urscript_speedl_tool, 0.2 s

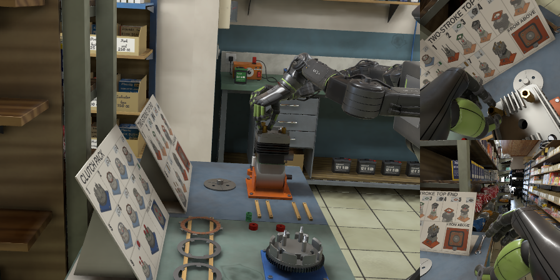R 216 397 1910, -48 62 -62, -85 -49 18, 47, tips 15 16 124, 21 78 126, 4 78 126, -13 78 122, -28 80 109. L 192 386 1564, 0 100 1, 100 0 6, 4, tips 15 -33 125, 16 -60 126, 7 -43 74, -10 -41 66, -21 -40 59. Base. Camera 611, 1 27 96, 100 -5 0

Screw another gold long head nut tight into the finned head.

speedl(in_tool([-0.003, 0.000, 0.000, 0.00, 0.00, 0.00]), a=5) # right
rq_move(131) # right
set_thumb([0.000, 0.000, 0.000]) # right
set_index([0.000, 0.000, 0.000]) # right
set_middle([0.000, 0.000, 0.000]) # right
set_ring([0.000, 0.000, 0.000]) # right
set_little([0.000, 0.000, 0.000]) # right
speedl(in_tool([0.002, 0.003, -0.004, 0.01, 0.02, -0.41]), a=5) # left
rq_move(255) # left
set_thumb([0.000, -0.011, 0.000]) # left
set_index([0.003, 0.021, -0.009]) # left
set_middle([0.000, 0.000, 0.000]) # left
set_ring([0.000, 0.000, 0.000]) # left
set_little([0.000, 0.000, 0.000]) # left
set_base([0.000, 0.000, 0.00])
